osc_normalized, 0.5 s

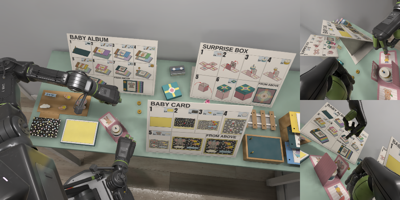R 363 131 57, 26 42 -87, 58 66 49, 0, tips 21 44 80, 18 45 123, 6 44 75, -10 40 66, -22 38 59. L 389 280 154, 9 9 -99, -81 59 -2, 0, tips 21 -44 80, 17 -47 124, 6 -44 74, -10 -40 66, -23 -38 59. Base. Camera 328 -180 1147, 20 37 -91, 88 -47 0

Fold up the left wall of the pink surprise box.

[0.001, 0.003, -0.001, 0.000, 0.000, 0.000, 1.00, 0.000, 0.000, 0.000, 0.000, 0.000, 0.000, 0.000, 0.000, 0.000, 0.000, 0.000, 0.000, 0.000, 0.000, 0.000, 0.009, 0.288, -0.083, -0.088, 0.095, 0.552, 1.00, 0.000, 0.000, 0.000, 0.000, 0.000, 0.000, 0.000, 0.000, 0.000, 0.000, 0.000, 0.000, 0.000, 0.000, 0.000, 0.000, 0.000, 0.000]
